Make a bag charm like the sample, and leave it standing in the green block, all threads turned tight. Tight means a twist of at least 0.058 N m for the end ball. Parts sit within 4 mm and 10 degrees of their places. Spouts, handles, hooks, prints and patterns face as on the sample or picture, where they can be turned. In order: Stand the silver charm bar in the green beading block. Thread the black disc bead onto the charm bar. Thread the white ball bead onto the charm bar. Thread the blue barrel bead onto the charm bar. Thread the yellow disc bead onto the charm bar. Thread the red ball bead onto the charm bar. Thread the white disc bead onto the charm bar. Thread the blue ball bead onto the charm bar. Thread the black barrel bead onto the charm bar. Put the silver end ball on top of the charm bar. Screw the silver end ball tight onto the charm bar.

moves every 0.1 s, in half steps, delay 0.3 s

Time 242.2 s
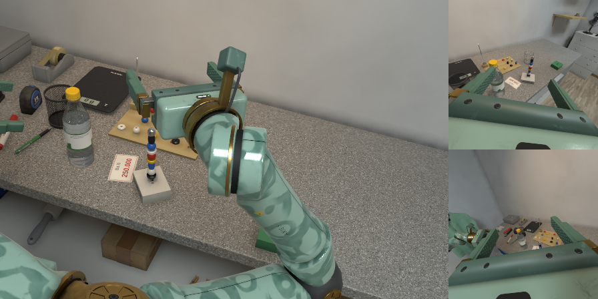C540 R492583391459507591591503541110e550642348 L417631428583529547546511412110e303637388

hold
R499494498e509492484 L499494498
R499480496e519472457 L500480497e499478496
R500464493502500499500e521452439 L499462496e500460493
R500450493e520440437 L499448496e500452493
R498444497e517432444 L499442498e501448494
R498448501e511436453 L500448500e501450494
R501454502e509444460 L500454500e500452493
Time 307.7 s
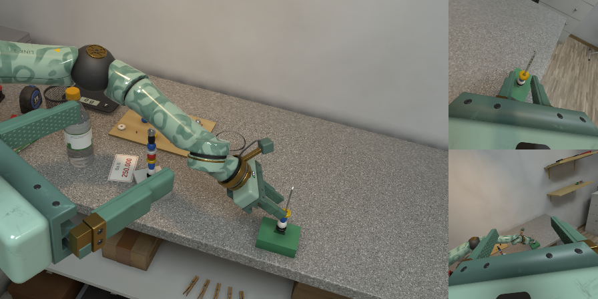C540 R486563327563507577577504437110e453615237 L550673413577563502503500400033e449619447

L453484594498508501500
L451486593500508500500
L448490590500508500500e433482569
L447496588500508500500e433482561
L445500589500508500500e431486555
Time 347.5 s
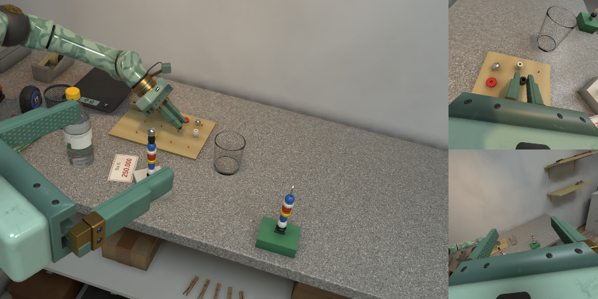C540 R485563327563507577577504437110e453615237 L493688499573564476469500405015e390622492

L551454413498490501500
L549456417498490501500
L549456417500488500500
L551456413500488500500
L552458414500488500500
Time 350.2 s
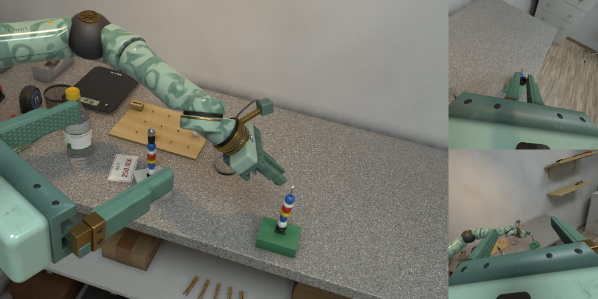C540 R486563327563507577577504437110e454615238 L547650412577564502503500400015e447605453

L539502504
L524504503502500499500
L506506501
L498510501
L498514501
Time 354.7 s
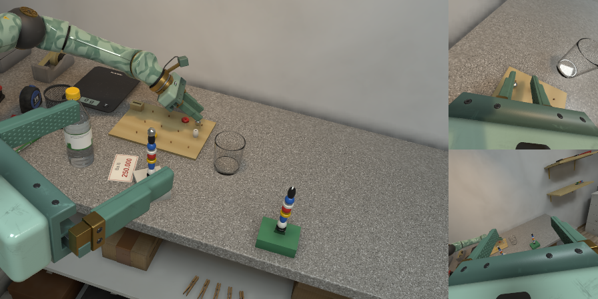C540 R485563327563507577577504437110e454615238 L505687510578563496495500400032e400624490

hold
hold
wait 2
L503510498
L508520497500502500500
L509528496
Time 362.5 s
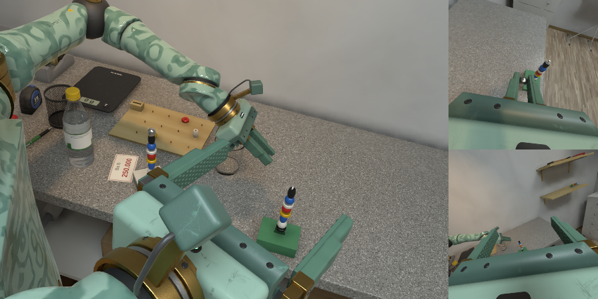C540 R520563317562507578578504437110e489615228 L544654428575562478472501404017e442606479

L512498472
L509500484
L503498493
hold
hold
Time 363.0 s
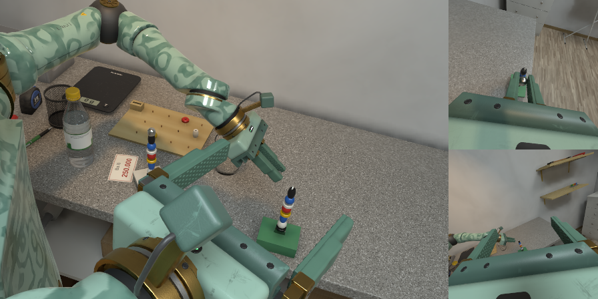C540 R520563317562507578578504437110e489615228 L548652415574563476469500405017e451606474

hold
L500500500
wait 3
L515500494
L531500488
L540500487
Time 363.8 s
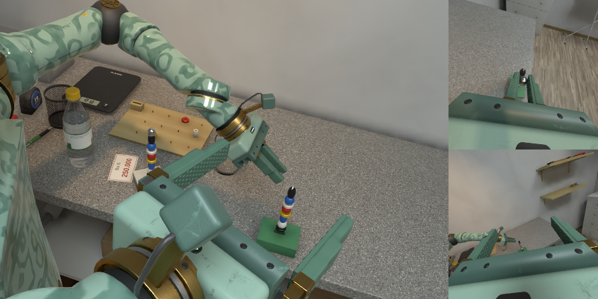C540 R520563317562507578578504437110e489615228 L548652414574563476469500405017e452606474

L538502488
L521504492
L505506497
L498508501
L498512501
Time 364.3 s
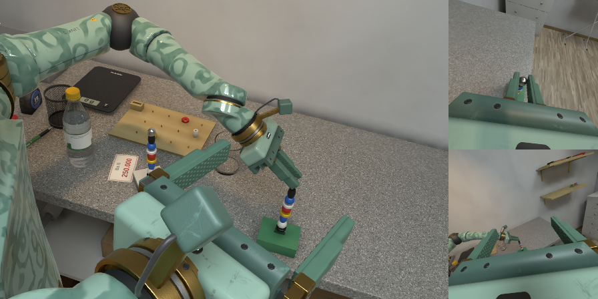C540 R520563317562507578578504437110e489615228 L556653412574563476469500405017e458606470

hold
hold
hold
L498500501500500500514
hold
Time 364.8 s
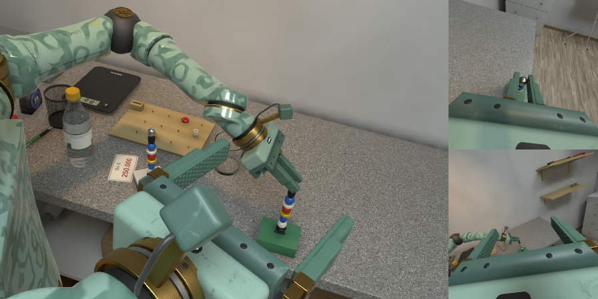C540 R520563317562507578578504437110e489615228 L557655411574563476469500405017e459608469

L500500500
hold
L499498498500498503500
L497500500500492514500e515478490
L498502501501486526500
L498502501501484533500
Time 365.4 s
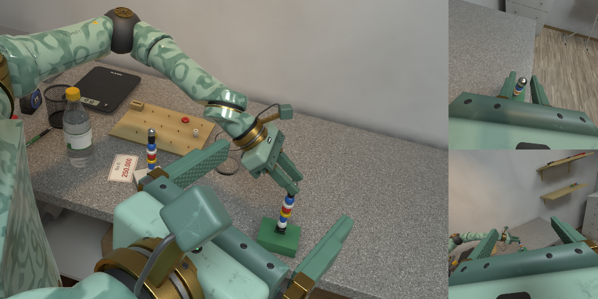C540 R520563317562507578578504437110e489615228 L557655411574563476469500405031e459608469

L498500501502482535500
L497502500502482535500
L496502501504482537500
L496502501504482537500
L497500500504482534500
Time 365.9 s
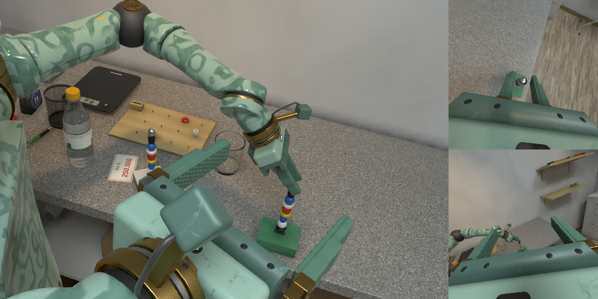C540 R520563317562507578578504437110e489615228 L556656412558580486483495402031e466601463

L497502500504480534500
L498500501502480535500
L496500501501482533500
L496500501501482533500
L496500501502482535500
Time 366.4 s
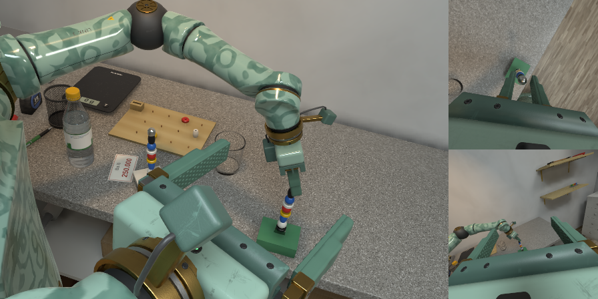C540 R520563317563507578578504437110e489615228 L556657412531595496503495400031e475595452

L497498500503478532500
L499498498501460519500
L499500498500446507500
L497500502501460502500
hold
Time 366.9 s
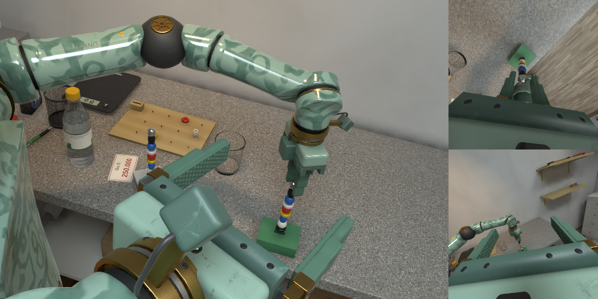C540 R520563317563507578578504437110e489615228 L555657412501600500524499403031e484595434

hold
hold
hold
hold
hold
hold
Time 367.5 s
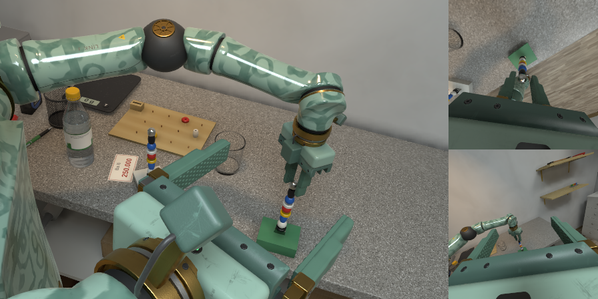C540 R520563317562507578578504437110e489615228 L555657412500600500545500411031e485595432

L498500501499500498494
hold
L500500503500500500494
hold
L499500498500500500494
hold
L498498501500506500494
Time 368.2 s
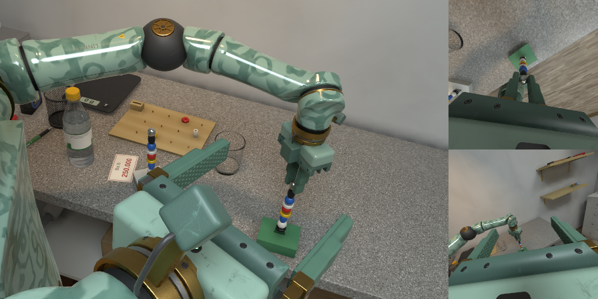C540 R520563317562507578578504437110e489615228 L555657412500600500545500411019e485595433

L498498501500544500500
L500498500500586497494
L500498500500606497500
L498498501500608500500
L498500501500608500500
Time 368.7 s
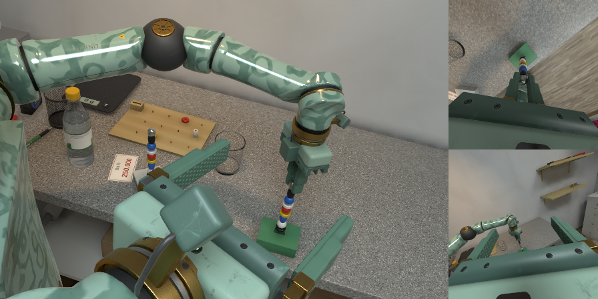C540 R520563317562507578578504437110e489615228 L555657412500600500525500403017e485595433

L500500500500610500500
L500500500499608498500
L500498500500610497500
L498500501500608497500
L500500500500610500500
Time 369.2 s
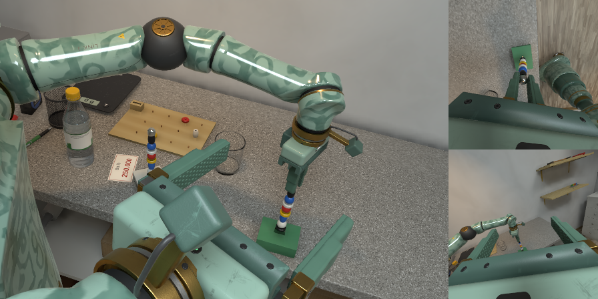C540 R520563317562507578578504437110e489615228 L555657412500600500431500428017e485594432

L500500500500608500500
L500500500499610498500
L498500501499610498500
L498500501500608497500
L500500500500608497500
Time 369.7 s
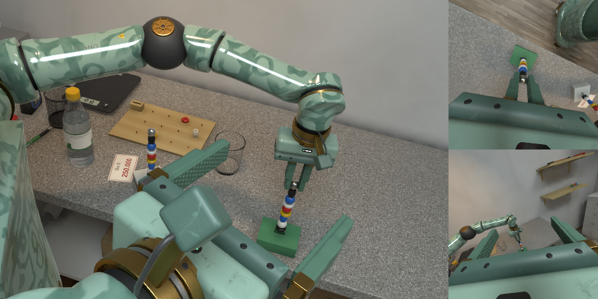C540 R520563317562507578578504437110e489615228 L555657412500600500402500521017e485594432

L500500500500602500500
L500500500500562500500
L500500500500522500500
L500500500500504500500
hold
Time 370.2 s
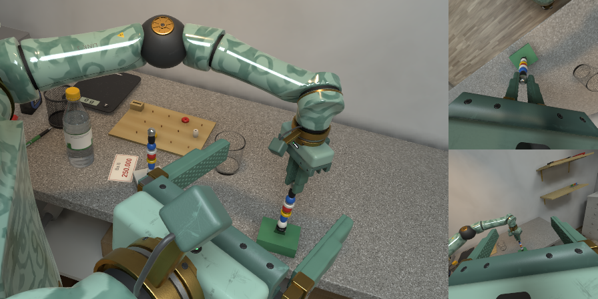C540 R520563317562507578578504437110e489615228 L555657412500600500460500591017e485593432

hold
L498500501500500500511
hold
hold
L499498498
L499498498500492500500
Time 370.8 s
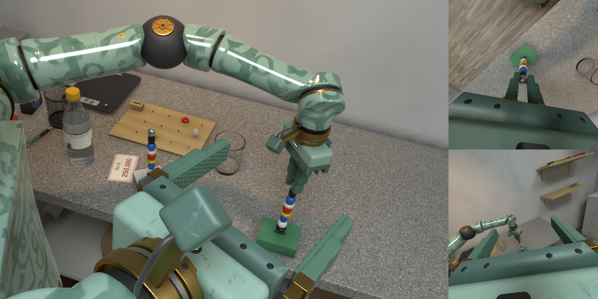C540 R520563317562507578578504437110e489615228 L555657412500600500464500593022e485593432

L499498498500456500500
L500498500500418500500
L498500501500398500500
L498500501500396500500
L500498500500396500500
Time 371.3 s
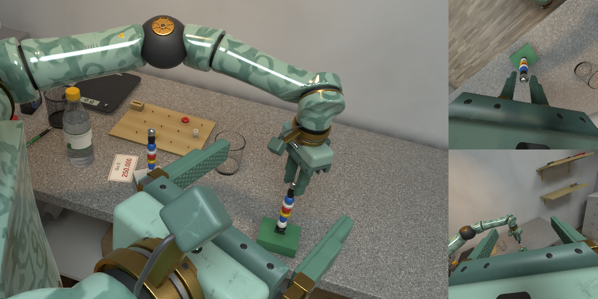C540 R520563317562507578578504437110e489615228 L555657412500600500452500588028e485593432

L500498500501394502500
L499500498501396502500
L499500498500396500500
L498498501500394500500
L498498501500396500500
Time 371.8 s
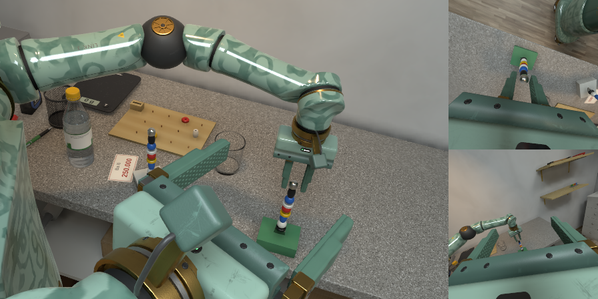C540 R520563317562507578578504437110e489615228 L555657412500600500401500510028e485594432

L500498500500396500500
L500500500500396500500
L500500500500396500500
L498498501500396500500
L497498500500394500500
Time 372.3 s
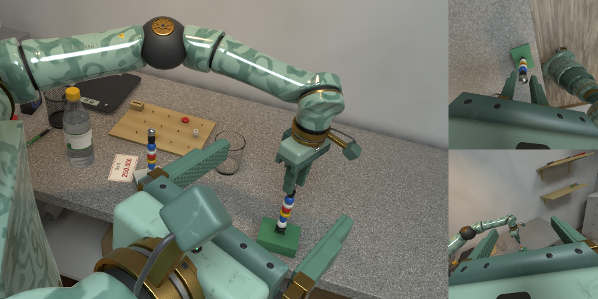C540 R520563317562507578578504437110e489615228 L555657412500600500436500423028e485594433

L497500500501394502500
L499500498500394503500
L500500500500394500500
L500498500500396500500
L497498500500396500500
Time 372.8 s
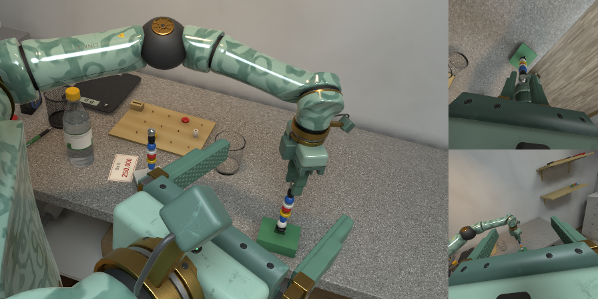C540 R520563317562507578578504437110e489615228 L554657412501600500527500404028e485595433

L497500500500396500500
L500500500501394502500
L500498500500396503500
L499498498500396500500
L498500501500396500500
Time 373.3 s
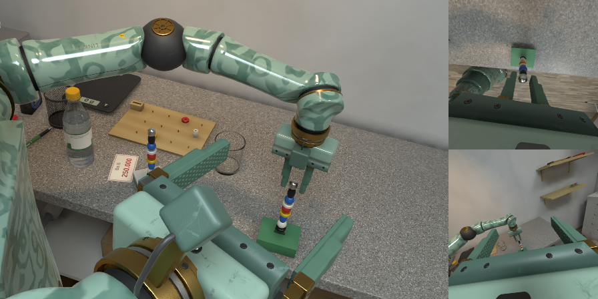C540 R520563317562507578578504437110e489615228 L554657412501600500595499469028e485595434

L498500501500394500500
L498498501498394501500
L499498498498394501500
L500500500501394502500
L498500501501404502500
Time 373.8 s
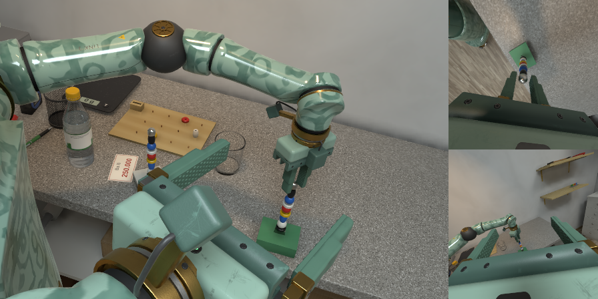C540 R520563317562507578578504437110e489615228 L555657412501600500579499561028e485596434

L497498500500440500500
L498498501500478500500
hold
hold
L499500498
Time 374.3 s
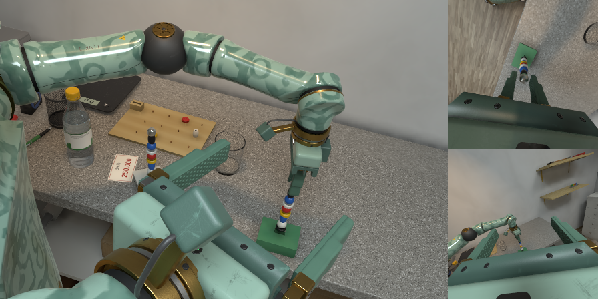C540 R520563317562507578578504437110e489615228 L554657412500600500506500600028e485597434

hold
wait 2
L500498500500500500494
hold
L500498500500500500494
hold
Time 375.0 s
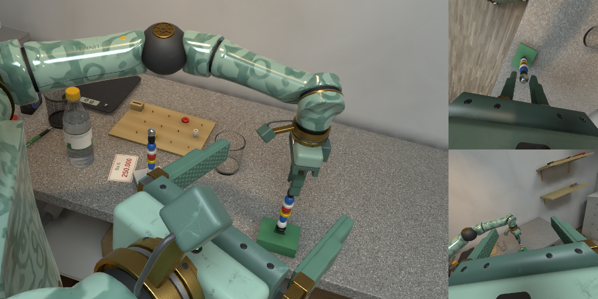C540 R520563317562507578578504437110e489615228 L554657412500600500505500600028e485597434

L497500500500500500494
hold
L498500501499522498494
L500500500499564498500
L500500500500594500500
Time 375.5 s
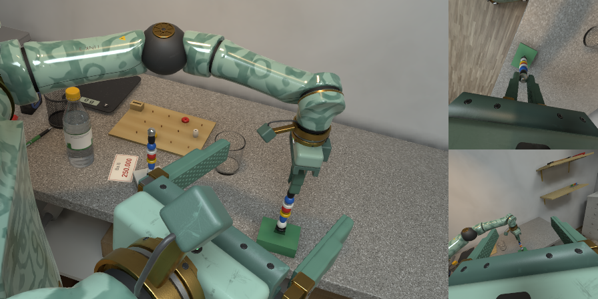C540 R520563317562507578578504437110e489615228 L554657412500600500505500600017e485597434

L500500500500606500500
L498500501500604497500
L498500501500606497500
L498500501502606499500
L500500500500606500500
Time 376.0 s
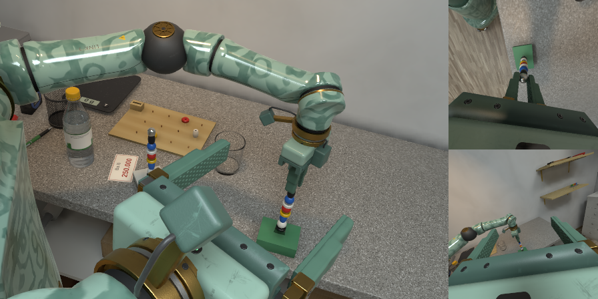C540 R520563317562507578578504437110e489615228 L554657412500600500568500573017e485597433

L500500500500606500500
L500500500499606498500
L500500500500604497500
L500500500500604497500
L500500500499604498500
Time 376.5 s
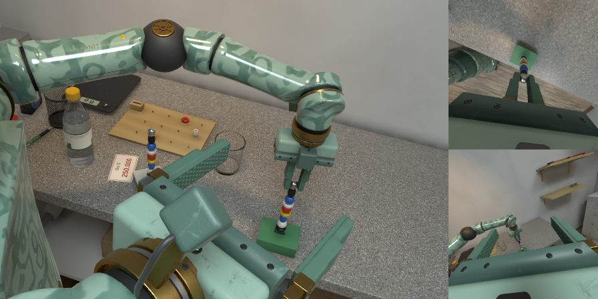C540 R520563317562507578578504437110e489615228 L554657412500600500599500484017e485596433

L500500500499606498500
L500500500499604498500
L500500500500604500500
L500500500500606500500
L500500500500604497500
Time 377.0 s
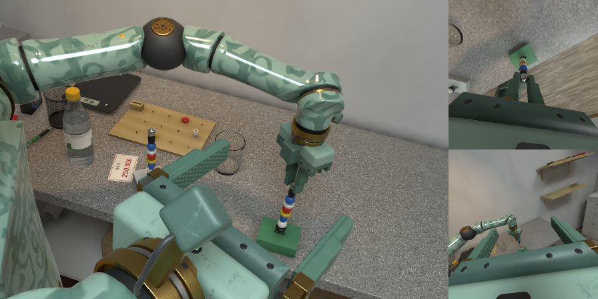C540 R520563317562507578578504437110e489615228 L554657412500600500543500410017e485595433

L500500500499604498500
L498500501499604498500
L500500500499604498500
L500500500500606500500
L500500500502606499500
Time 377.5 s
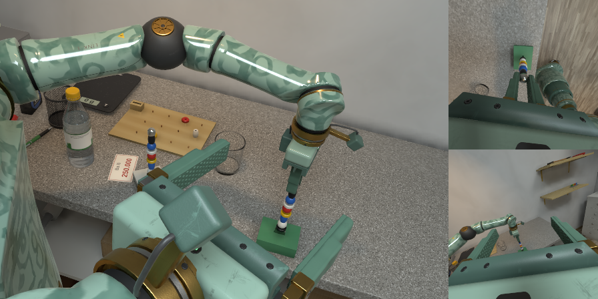C540 R520563317562507578578504437110e489615228 L554657412500600500449500414017e485594433

L500500500500604497500
L498500501499606498500
L498500501500606500500
L500500500500606500500
L500500500500606500500
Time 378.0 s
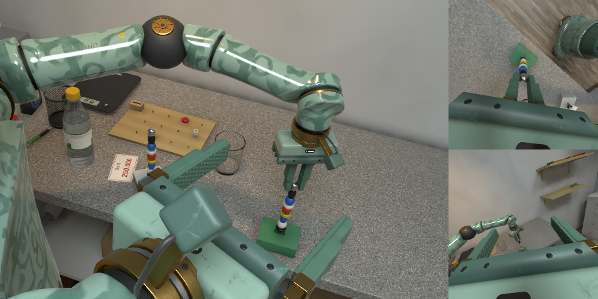C540 R520563317562507578578504437110e489615228 L554657412501600500400501494017e485594433

L500500500499604498500
L500500500499604498500
L498500501499582498500
L500500500500542500500
hold
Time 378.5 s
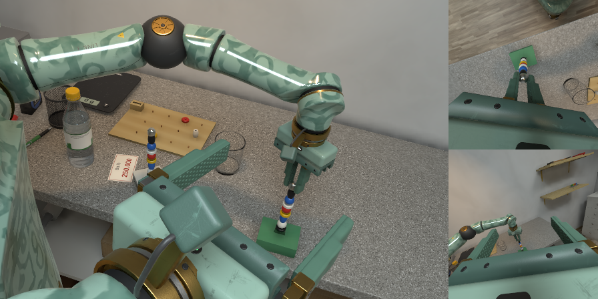C540 R520563317562507578578504437110e489615228 L554657412500600500439500580017e485593432

hold
hold
L498500501499500498511
hold
hold
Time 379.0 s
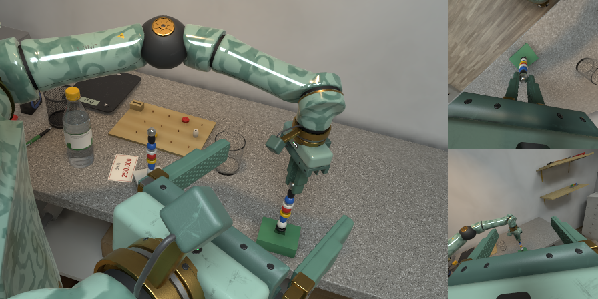C540 R520563317562507578578504437110e489615228 L555657412500600500464500593017e485593432

hold
L499498498500476500500
L499498498501434502500
L498498501501406502500
L498500501500396500500
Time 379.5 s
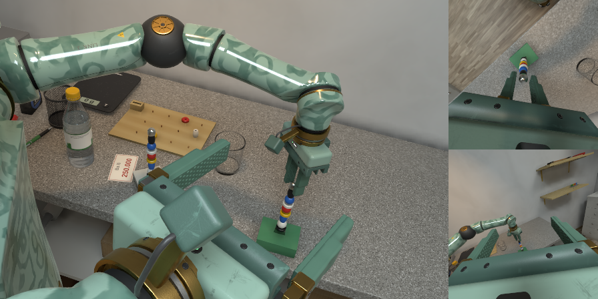C540 R520563317562507578578504437110e489615228 L554657412501600499462501592028e485593433

L498500501500396500500
L499500498500396500500
L499498498500396500500
L500498500501394502500
L498498501501396502500
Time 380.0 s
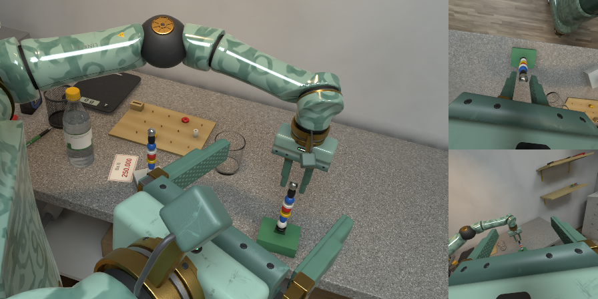C540 R520563317562507578578504437110e489615228 L554657413501600500405501530028e485593433

L497500500500394500500
L500500500500396500500
L500500500500394500500
L500498500500396500500
L498498501500396500500
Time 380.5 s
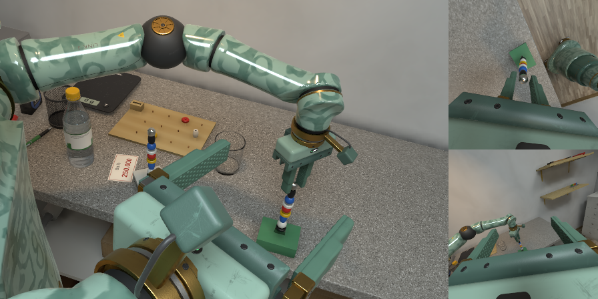C540 R520563317562507578578504437110e489615228 L554657412500600500422500437028e485594433

L498498501500394500500
L499500498500394500500
L499500498500394500500
L497500500500396503500
L498498501500394503500
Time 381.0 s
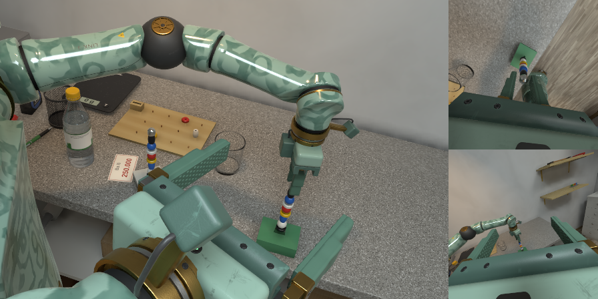C540 R520563317562507578578504437110e489615228 L554657412501600500509500400028e485594433

L500498500500396500500
L500500500500396500500
L497500500500394500500
L497500500501394502500
L498498501501396502500
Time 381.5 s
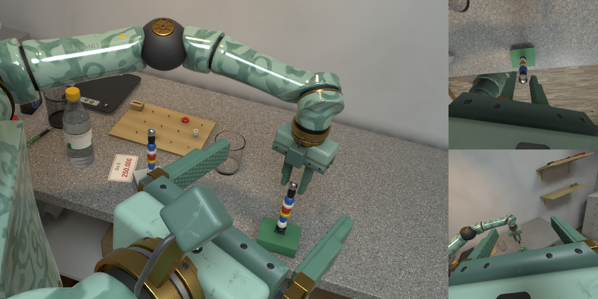C540 R520563317562507578578504437110e489615228 L554657412501600500587499451028e485595433

L500498500500396500500
L500498500500396500500
L498500501498396501500
L497500500498396501500
L497498500501396502500
